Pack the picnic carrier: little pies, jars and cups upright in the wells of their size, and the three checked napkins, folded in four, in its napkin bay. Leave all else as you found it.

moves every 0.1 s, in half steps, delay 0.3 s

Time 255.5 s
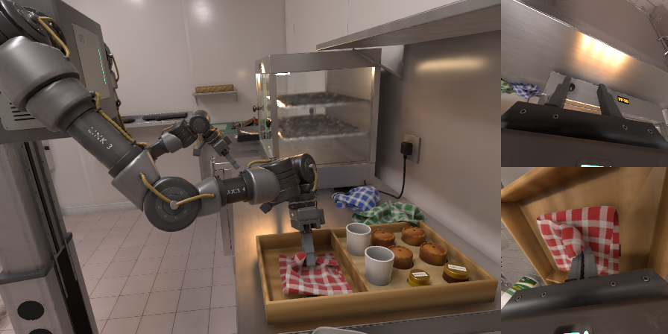C517 R526611403506591460495541591003e456560388 L481590537552584513476500597050e382579523

R500500504506500500506
R501500509512500502519
R499498515518500502500
R498498518521500501533
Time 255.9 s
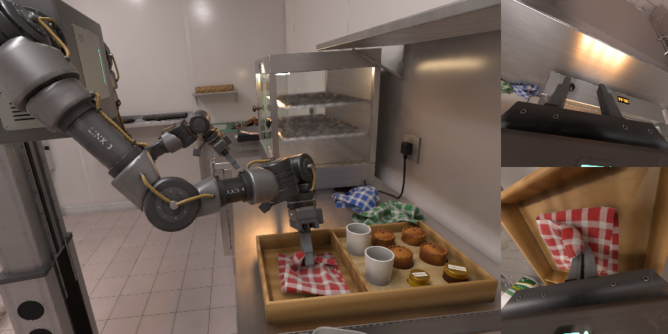C517 R525612404506591460495541591003e456560389 L481590537552584513476500597050e382579523

R496498522525500501500
R499498521525500501511
R498498516521500501500
R500498513515500501500
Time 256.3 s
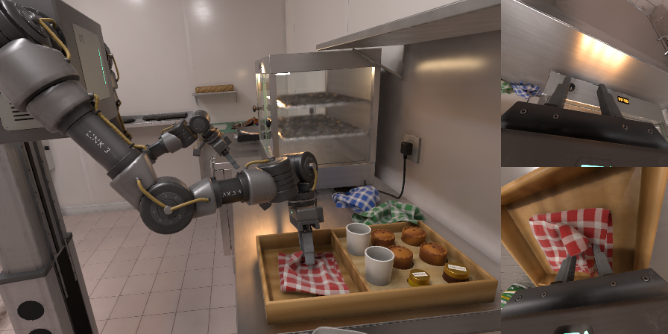C517 R525611408505596473494527596037e454562391 L481590537552584513476500597050e382579523

R499500508
hold
hold
hold
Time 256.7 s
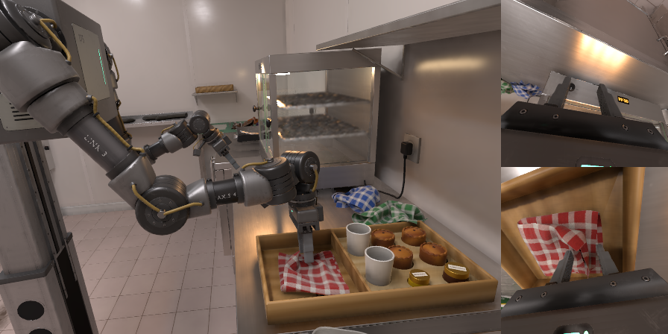C517 R525611411504599486494514599044e451564395 L480590537552584513476500597050e382579523

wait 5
R499498504504500500500
R497498509508500501496
R492498516513500500500
R489500519515500501495
R483500517511500500500
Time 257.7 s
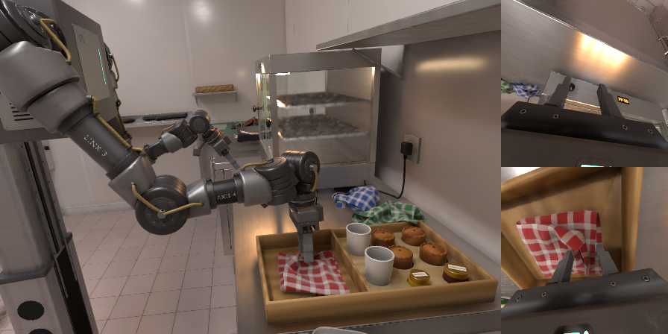C517 R525611411504599486494514599044e450564396 L480590537552584513476500597050e382579523

R480502514506500500500
R479502509504500501500
R479502509504500501500
R479502509504500500500e483508517
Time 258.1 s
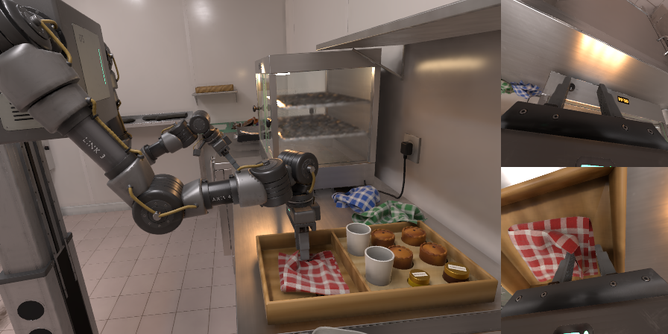C517 R523611414504600495494505600039e447565400 L480590537552584513476500597050e382579523

R479502509504500500497
R480500508
R478502507
R480502503
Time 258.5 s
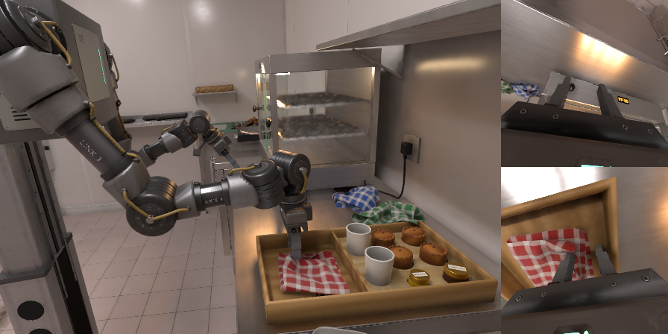C517 R518611417504600499494501600039e443567402 L480590537552584513476500597050e382579523

R480502503
R484500503
R489502502
R496500500
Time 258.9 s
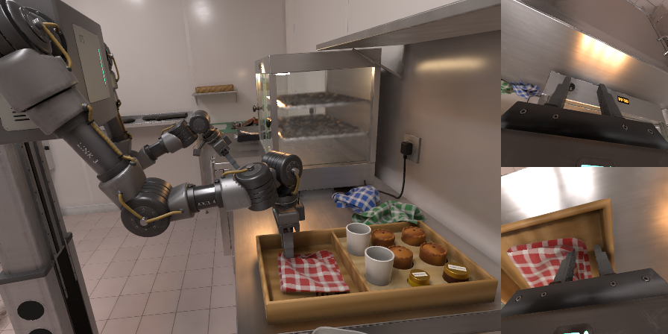C517 R515612418504600500494500600036e440569405 L480590537552584513476500597050e383579523

hold
hold
R500490500501500498500
R499478502500500494503
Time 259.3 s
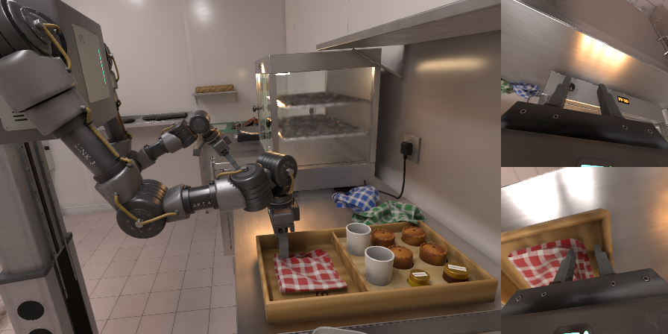C517 R512612419504600500494500600036e437570405 L480590537553584513476500597050e383579523

R501464503502500488500
R503454503501500485504
R503448503501500485500
R503450503501500485500
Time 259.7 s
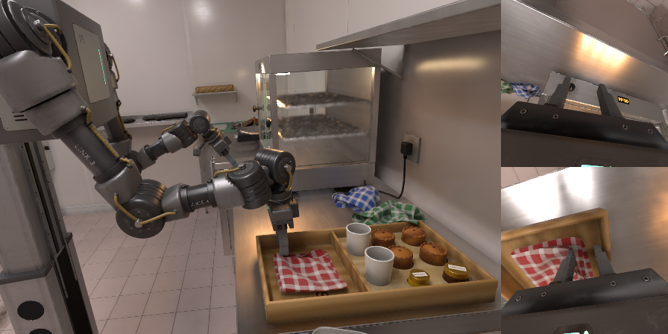C517 R512610419506600500494500600036e437570406 L481590537552584513476500597050e383579523

R501460503500500487500
R501470503500500489500
hold
R500496500
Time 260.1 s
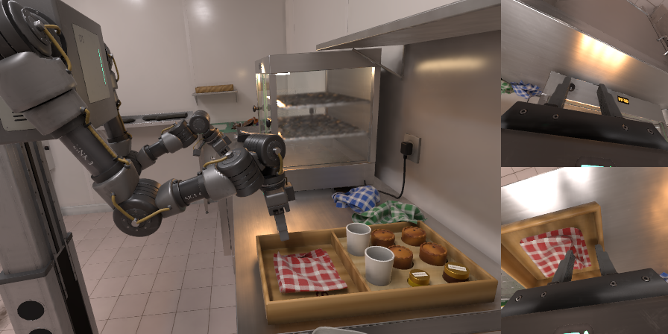C517 R512599419517598501494500600040e434571409 L480590537552584513476500597050e383579523

hold
hold
hold
hold
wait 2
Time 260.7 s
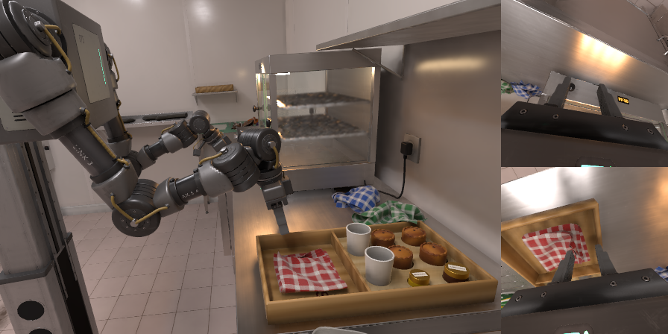C517 R513596420521598501494500600040e433571409 L481590537552584513476500597050e383579523

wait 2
R510504491499500502495
R520508480500500504483
R533516468500500506500
R542522460499500508484
R546524455499500508500
R544524456499500508496
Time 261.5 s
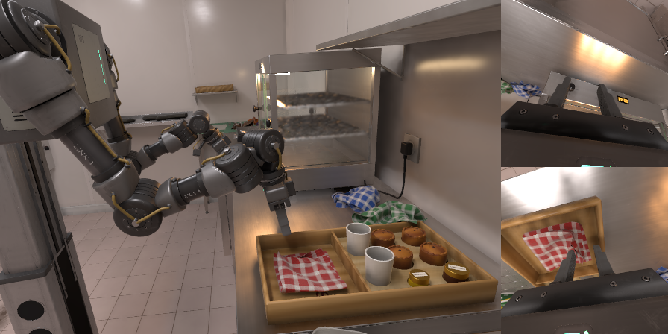C517 R514597418519598501494500600027e435570408 L480590537553584513476500597050e383579523

R537526464499500508500
R529530474500500506500
R517534487
R506534500
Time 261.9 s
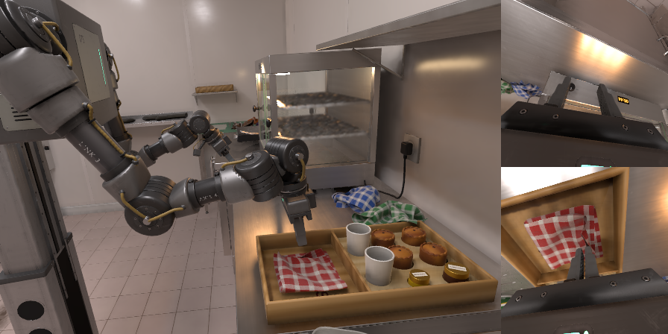C517 R523602409513599501494500600004e444567402 L481590537552584513476500597050e383579523

R502534507
R500528511
R499516515
R499508519
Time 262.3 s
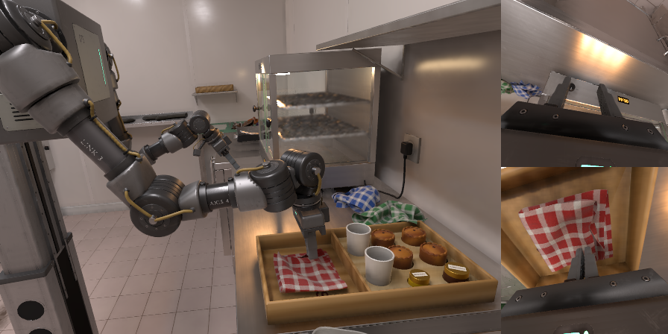C517 R527608406510599501494500600004e448565397 L481590537552584513476500597050e383579523

R499504521
R499502521
R499500521
R499500521
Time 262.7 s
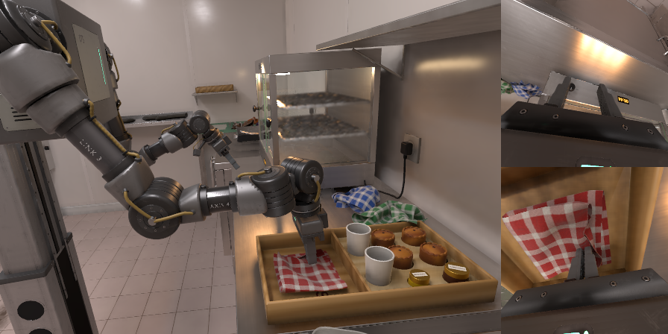C517 R527613409510599501494500600004e448566396 L481590537552584513476500597050e383579523

R499502521
R499502521
R498502516
R498500512
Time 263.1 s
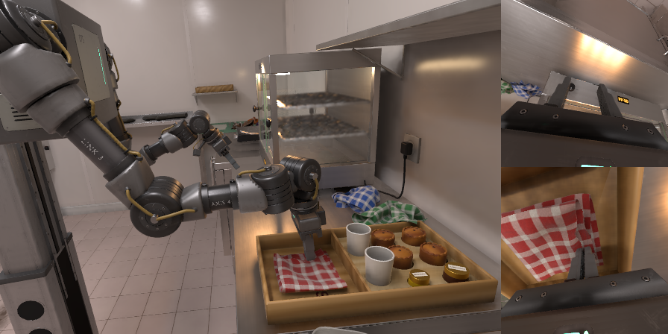C517 R527613413510599501494500600004e448566397 L480590537553584513476500597050e383579523

hold
R499500502
hold
hold
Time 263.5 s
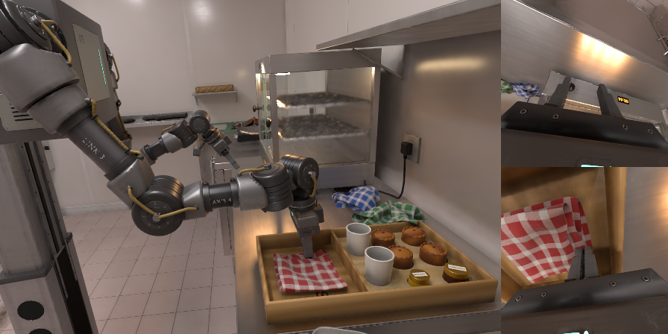C517 R527613417510599501494500600004e448565398 L481590537552584513476500597050e383579523

hold
R499488502501500498505
R501476503500500494509
R500462504500500489500
R500452504500500487506
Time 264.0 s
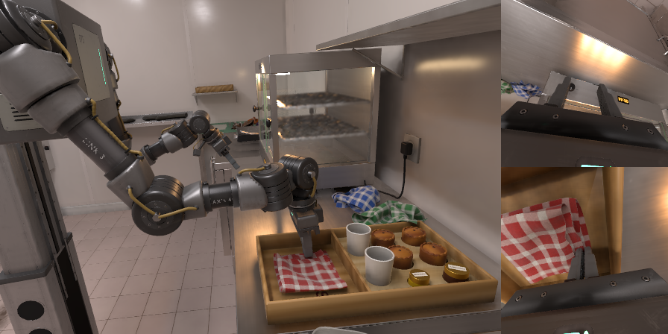C517 R527613417510599501494500600004e448565398 L481590537552584513476500597050e383579523

R501446509501500485500
R503448514501500485510
R508448524502500482500
R513448535501500479510
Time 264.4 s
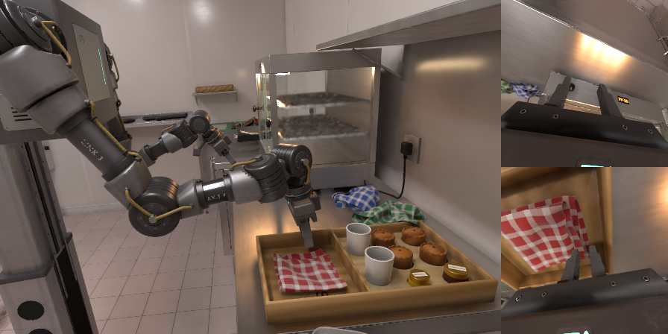C517 R527605418518598501494500600019e446567400 L480590537552584513476500597050e383579523

R516450544501500479500
R517454547501500479505
R515464540502500482500
R511476528500500487500
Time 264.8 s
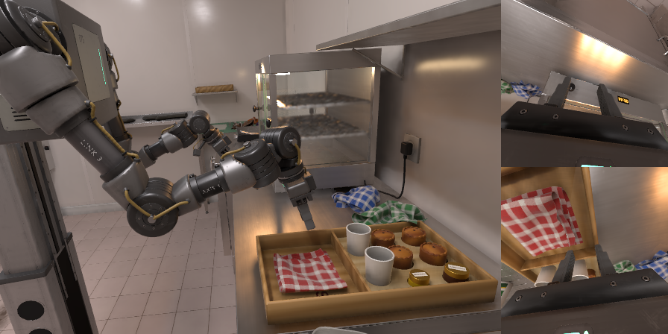C517 R529594423531595502494500600039e444567401 L480590537552584513476500597050e383579523

R505488515500500494500
hold
hold
R500500500
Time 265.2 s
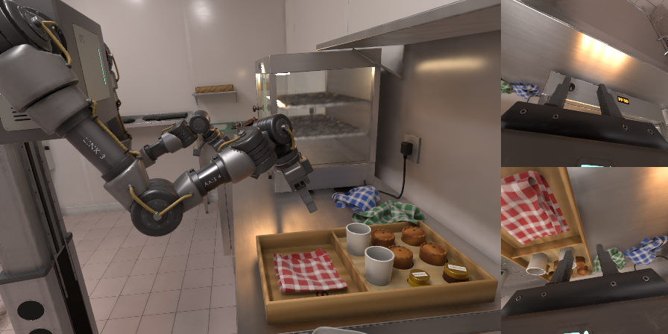C517 R532587431542591502494500600044e446567399 L480590537553584513476500597050e383579523

hold
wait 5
B504500501
B515500506
B530500513
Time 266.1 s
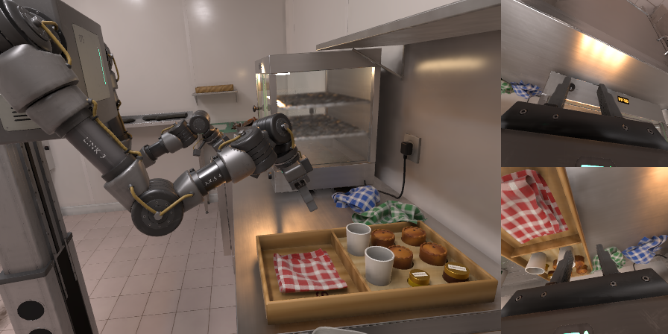C517 R532587431542591503494500600044e446566399 L480590537552584513476500597050e383579523

B542501518
B547501520
B543501518
B531500512
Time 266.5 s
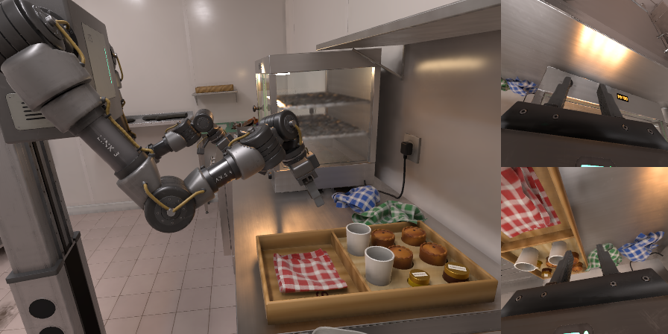C517 R540586437543590504492500600044e453567402 L486589541553584515473500596050e388579525

B514500505
hold
hold
hold
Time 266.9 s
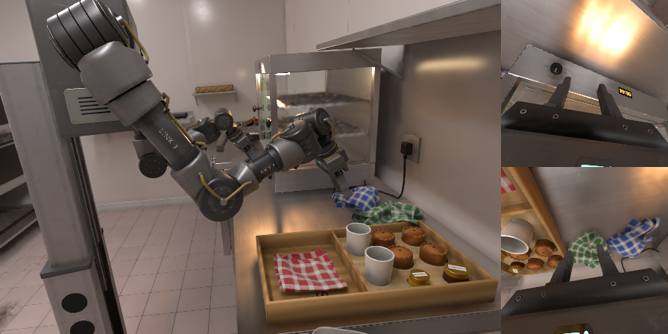C517 R559588450541591505487500599044e473566410 L500591552551585517469500595050e401579529

R505502502
hold
hold
hold
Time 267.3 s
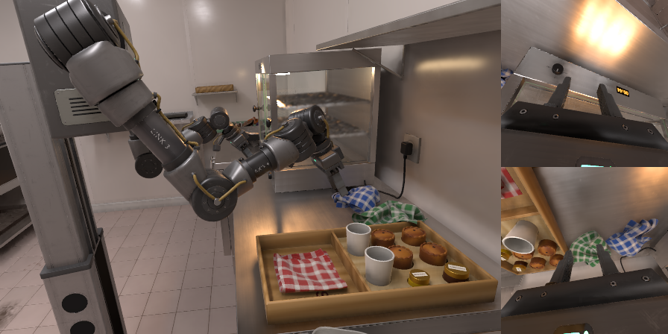C517 R556586448542591506487500599044e474566411 L497590550552584517469500595050e401579530

hold
hold
hold
R504508520501496498500
